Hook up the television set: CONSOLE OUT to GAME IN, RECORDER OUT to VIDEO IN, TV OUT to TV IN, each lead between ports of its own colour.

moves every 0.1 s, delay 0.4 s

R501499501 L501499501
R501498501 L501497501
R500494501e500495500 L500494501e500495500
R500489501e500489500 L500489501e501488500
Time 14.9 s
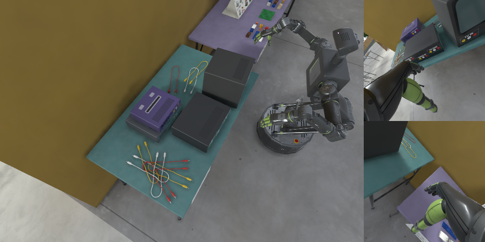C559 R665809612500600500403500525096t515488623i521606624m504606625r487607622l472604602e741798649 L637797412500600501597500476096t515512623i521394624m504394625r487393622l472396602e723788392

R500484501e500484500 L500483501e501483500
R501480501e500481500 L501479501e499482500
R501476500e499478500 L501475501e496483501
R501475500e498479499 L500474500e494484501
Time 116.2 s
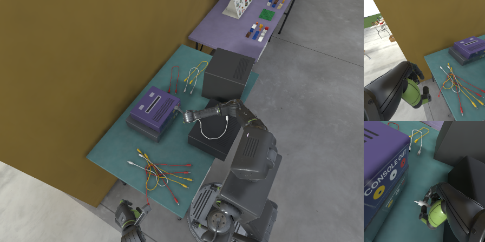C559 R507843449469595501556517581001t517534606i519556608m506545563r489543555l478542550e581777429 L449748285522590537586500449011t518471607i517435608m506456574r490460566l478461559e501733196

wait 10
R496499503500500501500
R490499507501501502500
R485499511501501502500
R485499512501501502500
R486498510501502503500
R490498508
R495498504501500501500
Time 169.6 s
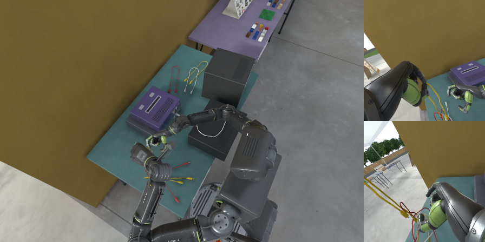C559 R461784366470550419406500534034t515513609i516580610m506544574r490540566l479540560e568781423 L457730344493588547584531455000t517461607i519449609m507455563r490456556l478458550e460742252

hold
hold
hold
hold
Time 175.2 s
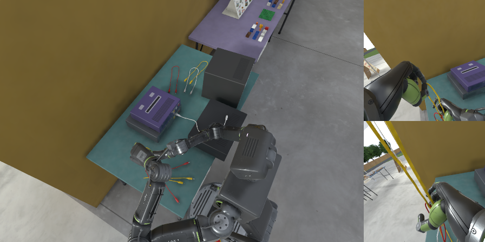C559 R452786339452553430418500557033t515514609i516580610m506544574r490540566l479540560e552795399 L456730343493588547584531455000t517461607i519449609m507455563r490456556l478458550e460742252

Ri500495500
Ri500495500
Rt500501500i501495500
Rt500503500i500495500
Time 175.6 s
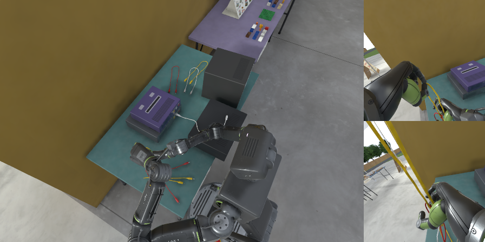C559 R452786339452553430418500557022t517521607i517573608m506544574r490540566l479540560e552795399 L456730343493588547584531455000t517461607i519449609m507455563r490456556l478458550e460742252

Rt500504500i500495500
Rt500504500i500495500
Rt501504500i501495500
Rt501503500i501495500
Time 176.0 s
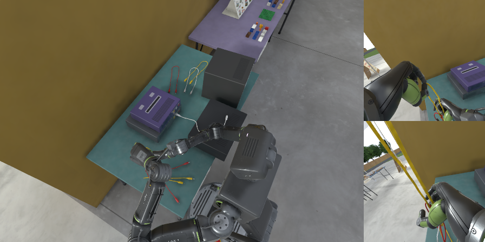C559 R452786339452553430418500557017t517523607i517567608m506543574r490540566l479540560e552795399 L456730343493588547584531455000t517461607i519449609m507455563r490456556l478458550e460742252

Rt501503500i501495500
Rt500504500i500495500
Rt499504500i500495500
Rt500504500i501495500
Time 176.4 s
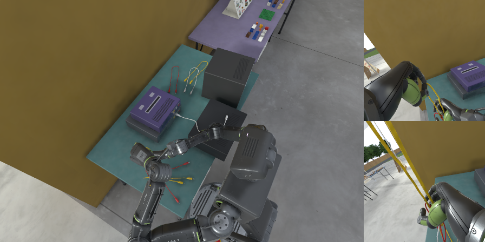C559 R452786339452553430418500557009t517528607i518561608m506543574r490540566l479540560e552795399 L456730343493588547584531455000t517461607i519449609m507455563r490456556l478458550e460742252

Rt500504499i501495499
Rt500504500i500495499
Rt500503500i500495499
Rt500504500
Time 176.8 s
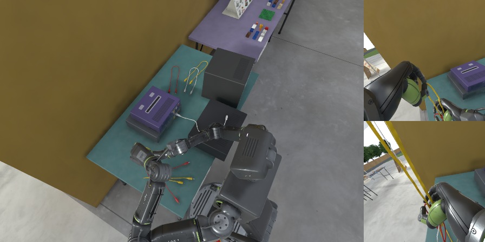C559 R452786339452553430418500557001t517533607i519555608m506543574r490540566l479540560e552795399 L456730343493588547584531455000t517461607i519449609m507455563r490456556l478458550e460742252

Rt500505499
Rt500502499i501498498
Rt501509494i502491493m500500498r500500498l500500498
Rt502516490i504485488m500500497r500500497
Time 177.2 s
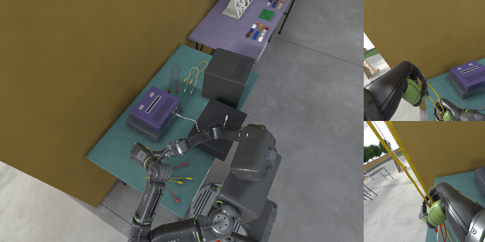C559 R452786339452553430418500557000t518536607i519551609m506543574r490540566l479540560e552795399 L456730343493588547584531455000t517461607i519449609m507455563r490456556l478458550e460742252

Rt503519488i504482486m500500497r500500497l500500497
Rt502518489m500500497r500500497
Rm500500497r500500497l501500498
Rm500500497r500500497l501501498
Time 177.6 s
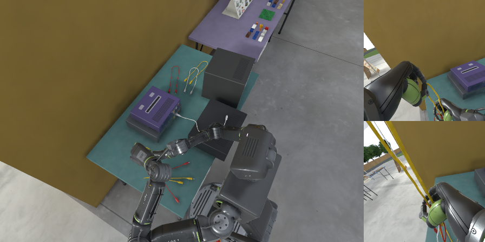C559 R452786339452553430418500557000t518538606i520550607m506544573r490540565l479540559e552795399 L456730343493588547584531455000t517461607i519449609m507455563r490456556l478458550e460742252

Rm500500497r500500497l500501498
Rm500500497r500500497l500500498
Rm500500497l500500498
Rm500500497r500501498l500501498
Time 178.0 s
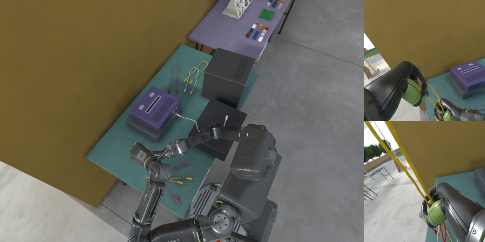C559 R452786339452553430418500557000t518539606i519550607m506544570r490540562l479540556e552795399 L456730343493588547584531455000t517461607i519449609m507455563r490456556l478458550e460742252

Rm500500497l500501498
Rm500500497
Rr499501499l500501499
Rm500501498
